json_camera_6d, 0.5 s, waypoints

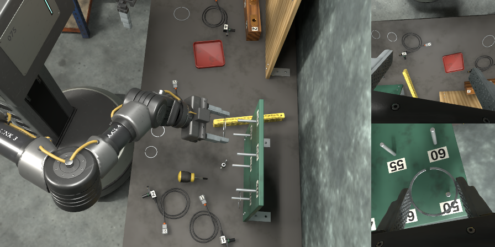R 103 10 1120, 84 22 49, 6 -94 32, 64. L -127 -307 1074, 0 35 94, 34 -88 33, 110. Base. Camera 1295, 0 -35 -94
{"right": {"position": [0.103, 0.010, 1.120], "rotation": [-0.536, 0.240, 0.810, 0.064, -0.945, 0.322], "gripper": 0.064}, "left": {"position": [-0.127, -0.307, 1.074], "rotation": [-0.939, -0.321, 0.122, 0.344, -0.878, 0.333], "gripper": 0.110}, "base": [0.000, 0.000, 0.000]}

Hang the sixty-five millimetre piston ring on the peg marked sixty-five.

{"right": {"position": [0.114, 0.078, 1.096], "rotation": [-0.539, 0.244, 0.806, 0.061, -0.943, 0.326], "gripper": 0.062}, "left": {"position": [-0.127, -0.307, 1.074], "rotation": [-0.939, -0.324, 0.115, 0.344, -0.879, 0.330], "gripper": 0.110}, "base": [0.000, 0.000, -0.001]}
